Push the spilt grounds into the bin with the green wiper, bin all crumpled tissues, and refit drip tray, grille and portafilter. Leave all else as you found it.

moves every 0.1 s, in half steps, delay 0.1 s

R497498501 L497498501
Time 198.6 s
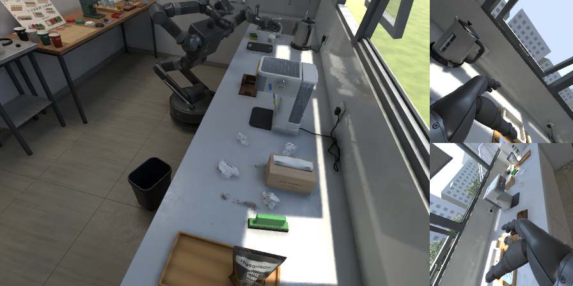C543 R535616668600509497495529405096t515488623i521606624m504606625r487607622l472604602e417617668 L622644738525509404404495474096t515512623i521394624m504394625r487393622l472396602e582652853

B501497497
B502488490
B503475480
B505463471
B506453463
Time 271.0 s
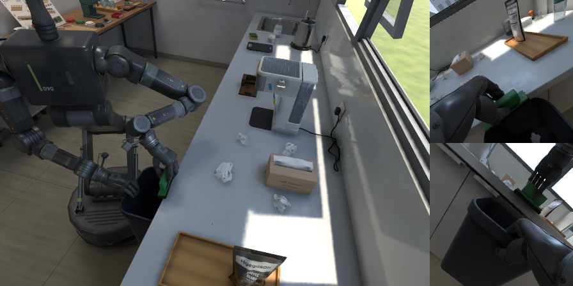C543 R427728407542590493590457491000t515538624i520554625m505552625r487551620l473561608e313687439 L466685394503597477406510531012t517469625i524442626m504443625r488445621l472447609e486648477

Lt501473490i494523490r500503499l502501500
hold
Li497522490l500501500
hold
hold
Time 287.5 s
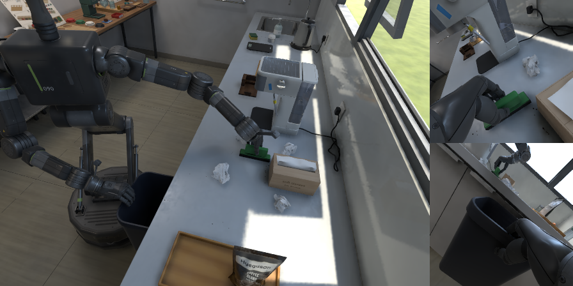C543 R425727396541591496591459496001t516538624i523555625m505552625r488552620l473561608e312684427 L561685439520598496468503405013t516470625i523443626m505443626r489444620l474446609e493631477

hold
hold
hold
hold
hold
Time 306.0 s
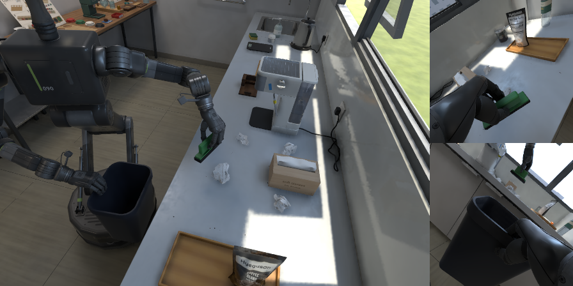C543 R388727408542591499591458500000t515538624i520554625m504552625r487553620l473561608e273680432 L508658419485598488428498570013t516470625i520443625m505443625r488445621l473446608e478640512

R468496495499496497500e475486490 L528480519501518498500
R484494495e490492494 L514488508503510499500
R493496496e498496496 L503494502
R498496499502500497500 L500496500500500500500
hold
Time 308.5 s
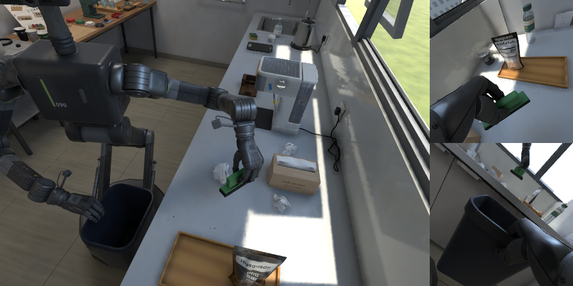C543 R399726377542591494590458487000t514538624i520554625m504553625r487554620l473561608e292677418 L531654373483598493450498587013t516470625i520442625m505442625r488445621l473446608e511639466

hold
hold
hold
hold
R498496499
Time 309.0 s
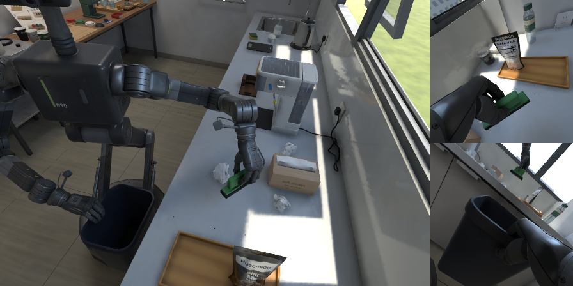C543 R399727377542591494590458487000t514538624i520554625m504553625r487553620l473561608e292677418 L532654372482598493450497587013t516470625i520442625m505442625r488445621l473446608e511639465

hold
hold
R498496499
hold
hold
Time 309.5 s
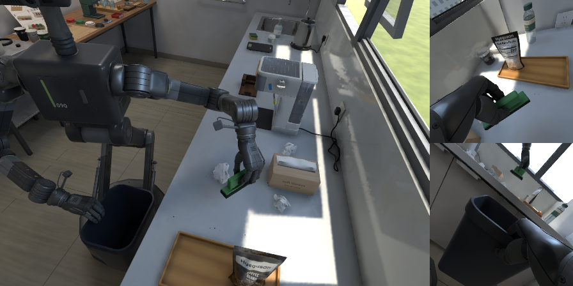C543 R399727376542591494590458487000t514538624i520554625m504553625r487553620l473561608e292677418 L532655372482598493450497586013t516470625i520442625m505442625r488445621l473446608e511639465

hold
hold
hold
hold
hold
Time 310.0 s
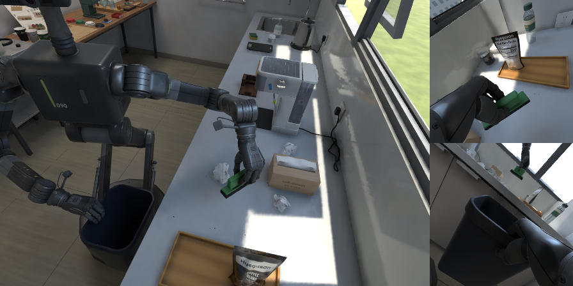C543 R399727376542591494590458487000t514538624i520554625m504553625r487553620l473561608e292677418 L532655372482598493450497587013t516470625i520442625m505442625r488445621l473446608e511639465

hold
hold
hold
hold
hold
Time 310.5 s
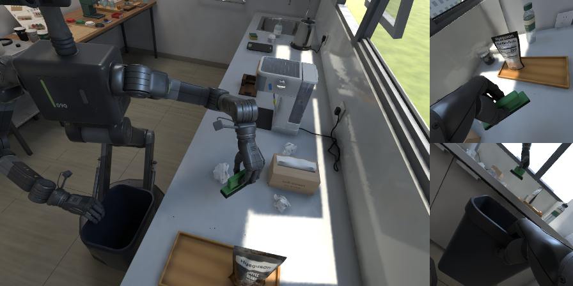C543 R399727376542591494590458487000t514538624i520554625m504553625r487553620l473561608e292677418 L532655372482598493450497587013t516470625i520442625m505442625r488445621l473446608e511639465

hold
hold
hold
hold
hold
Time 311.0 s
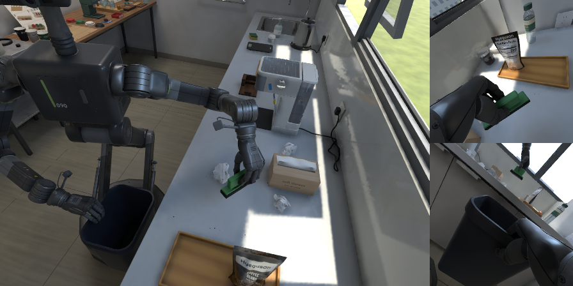C543 R399727376542591494590458487000t514538624i520554625m504553625r487553620l473561608e292677418 L532655372482598493450497587013t516470625i520442625m505442625r488445621l473446608e511639465

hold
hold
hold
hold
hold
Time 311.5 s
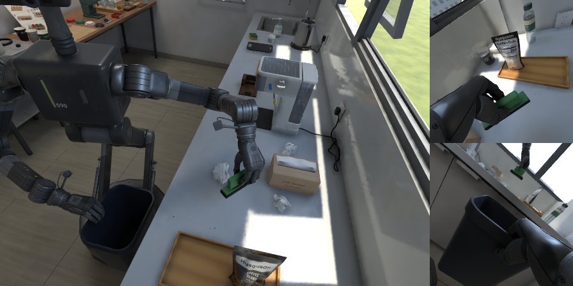C543 R399727376542591494590458487000t514538624i520554625m504553625r487553620l473561608e292677418 L532655372482598493450497587013t516470625i520442625m505442625r488445621l473446608e511639465

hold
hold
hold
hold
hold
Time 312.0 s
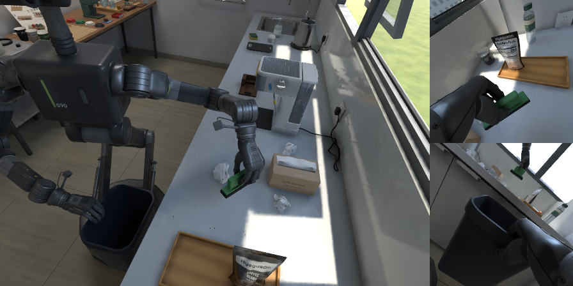C543 R399727376542591494590458487000t514538624i520554625m504553625r487553620l473561608e292677418 L532655372482598493450497587013t516470625i520442625m505442625r488445621l473446608e511639465

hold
Rt501532484m501491495r500498499
hold
hold
hold
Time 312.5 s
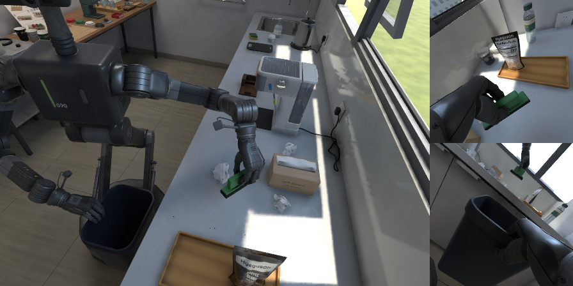C543 R399727376542591494590458487000t514538624i520554625m505553625r487554620l473561608e292677418 L532655372482598493450497587013t516470625i520442625m505442625r488445621l473446608e511639465

hold
hold
hold
hold
hold
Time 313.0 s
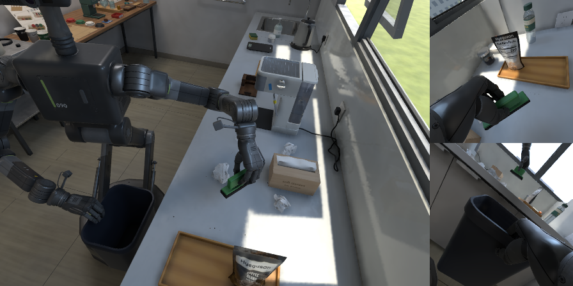C543 R399727376542591494590458487000t514538624i520554625m505553625r487554620l473561608e292677418 L532655372482598493450497587013t516470625i520442625m505442625r488445621l473446608e511639465

hold
hold
Lt498473489m500503499
hold
hold
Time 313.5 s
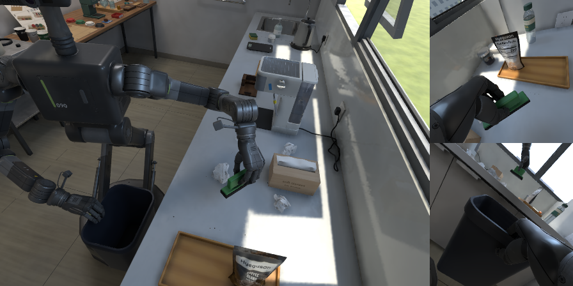C543 R399727376542591494590458487000t514538624i520554625m505553625r487554620l473561608e292677418 L532655372482598493450497587013t515470625i520442625m505442625r488445621l473446608e511639465

hold
hold
hold
hold
hold
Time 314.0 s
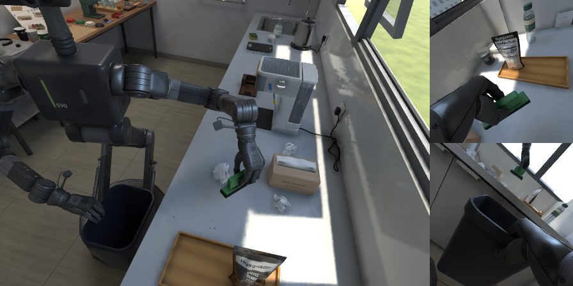C543 R399727376542591494590458487000t514538624i520554625m505553625r487554620l473561608e292677418 L532655372482598493450497587013t515470624i520442625m505442625r488445621l473446608e511639465

hold
hold
hold
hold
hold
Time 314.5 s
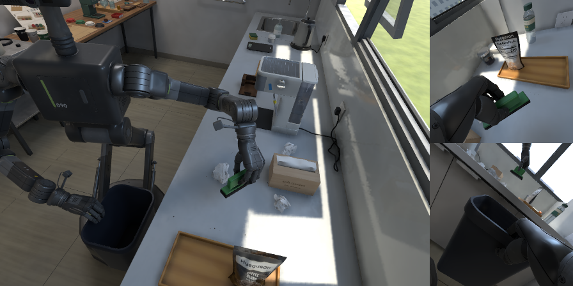C543 R399727376542591494590458487000t514538624i520554625m505553625r487554620l473561608e292677418 L532655372482598493450497587013t515470624i520442625m505442625r488445621l473446608e511639465

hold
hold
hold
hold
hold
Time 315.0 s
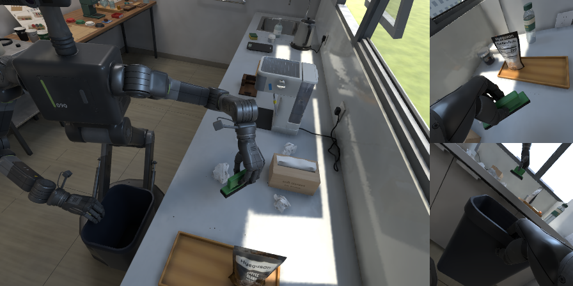C543 R399727376542591494590458487000t514538624i520554625m505553625r487554620l473561608e292677418 L532655372482598493450497587013t515470624i520442625m505442625r488445621l473446608e511639465

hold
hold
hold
Rt502532484
hold
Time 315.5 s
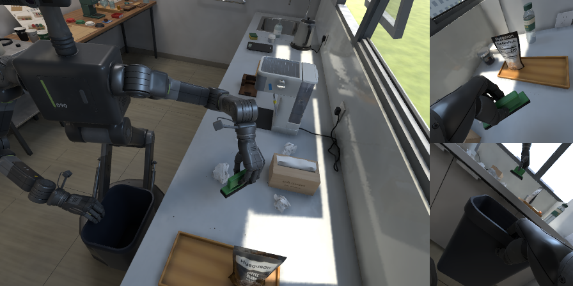C543 R399727376542591494590458487000t514538624i520554625m505553625r487554620l473561608e292677418 L532655372482598493450497587013t515470624i520442625m505442625r488445621l473446608e511639465

hold
hold
hold
Le496516491
Le491534479
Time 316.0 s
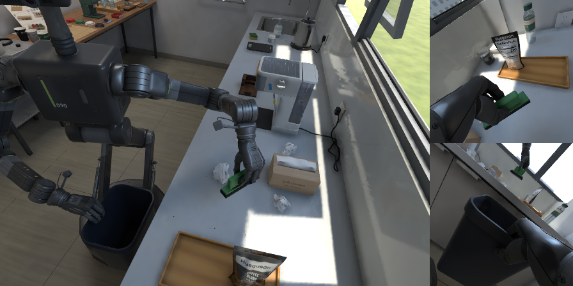C543 R399727376542591494590458487000t515538624i520554625m505553625r487554620l473561608e292677418 L532655372482598493450497587013t515470624i520442625m505442625r488445621l473446608e511641465

Le490540473
Lt499473490r500506497l500499500e489540471
Le488540468
Le487538467
Le486536464
